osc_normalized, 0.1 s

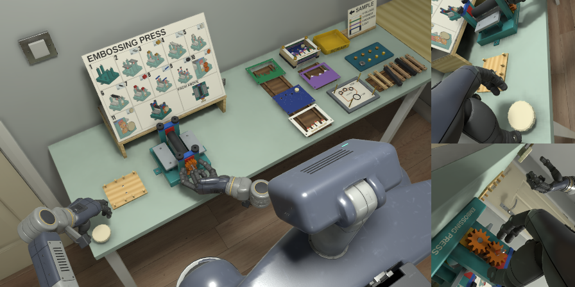R 516 24 93, 100 5 1, -4 99 -9, 46, tips 16 16 124, 25 75 125, 7 79 125, -10 42 58, -22 41 52. L 491 359 84, 0 -1 -100, -50 87 0, 68, tips 15 -5 124, 24 -88 126, 6 -88 126, -10 -40 66, -22 -39 59. Base. Camera -83 301 1124, 50 -30 -81, -52 -86 0

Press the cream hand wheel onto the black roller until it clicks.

[-0.036, -0.014, 0.065, 0.000, 0.000, 0.000, -0.01, 0.000, 0.000, 0.000, 0.000, 0.000, 0.000, 0.000, -0.009, 0.000, 0.000, -0.009, 0.028, 0.005, -0.008, 0.019, 0.002, 0.002, -0.039, 0.000, 0.000, 0.000, -0.42, 0.000, 0.000, 0.000, 0.000, 0.000, 0.000, 0.000, 0.000, 0.000, 0.000, 0.000, 0.000, 0.000, 0.000, 0.000, 0.000, 0.000, 0.000]
